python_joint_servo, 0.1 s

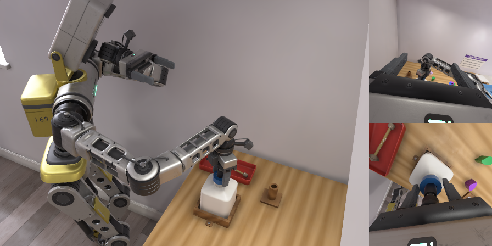R joints 82 45 -78 80 -97 95 18, 523 -274 170, 0 0 -100, 27 -96 0, 59. L joints 78 -10 -52 128 13 -103 -127, 342 -126 502, 79 -60 -7, -60 -80 3, 110. Torso joints 426. Base. Camera 305 -1057 1020, 9 79 -61, 99 -12 0
right.servo_j([1.437, 0.782, -1.360, 1.389, -1.686, 1.665, 0.322])
right.gripper.move(0.059)
left.servo_j([1.370, -0.175, -0.901, 2.240, 0.221, -1.799, -2.211])
left.gripper.move(0.110)
torso.move(0.426)
base.move(0.000, 0.000, 0.000)

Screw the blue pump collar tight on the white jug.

right.servo_j([1.432, 0.781, -1.351, 1.390, -1.692, 1.669, 0.531])
right.gripper.move(0.042)
